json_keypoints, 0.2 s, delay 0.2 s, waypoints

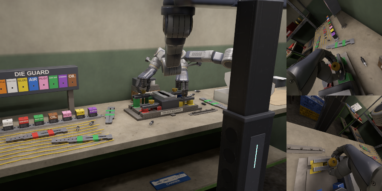R 458 -119 106, 0 0 -100, -83 55 0, 38, tips 15 20 125, 24 73 126, 7 73 125, -10 40 66, -21 39 60. L 560 104 126, 0 0 -100, 12 -99 0, 38, tips 15 -20 124, 24 -73 125, 6 -74 125, -10 -40 66, -21 -39 60. Base. Camera -778 804 518, 85 -45 -27, -46 -89 1
{"right": {"points": [458.5, -119.4, 226.3, 482.6, -135.3, 106.2, 434.2, -103.3, 106.3], "thumb": [15.2, 20.3, 124.5], "index": [24.3, 73.3, 125.9], "middle": [6.6, 73.2, 125.3], "ring": [-9.9, 40.1, 66.1], "little": [-20.9, 38.7, 59.7]}, "left": {"points": [559.8, 103.8, 245.8, 563.4, 75.4, 125.7, 556.2, 133.2, 125.9], "thumb": [15.0, -19.9, 124.4], "index": [24.1, -72.9, 124.9], "middle": [6.2, -73.6, 125.3], "ring": [-9.9, -40.0, 65.9], "little": [-21.4, -38.8, 59.9]}, "base": [0.0, 0.0, 0.000]}

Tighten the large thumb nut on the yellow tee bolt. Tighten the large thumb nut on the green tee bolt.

{"right": {"points": [458.1, -120.1, 226.4, 482.2, -136.2, 106.4, 433.7, -103.2, 106.5], "thumb": [15.4, 19.6, 124.5], "index": [24.3, 73.4, 125.9], "middle": [6.6, 74.1, 125.3], "ring": [-9.9, 41.0, 65.8], "little": [-20.6, 38.6, 59.8]}, "left": {"points": [561.2, 106.0, 245.0, 564.4, 77.5, 124.9, 558.2, 135.6, 125.1], "thumb": [15.2, -19.8, 124.4], "middle": [6.1, -73.7, 125.3], "ring": [-9.9, -39.9, 65.8], "little": [-21.2, -38.7, 60.0]}, "base": [0.2, 0.3, 0.000]}
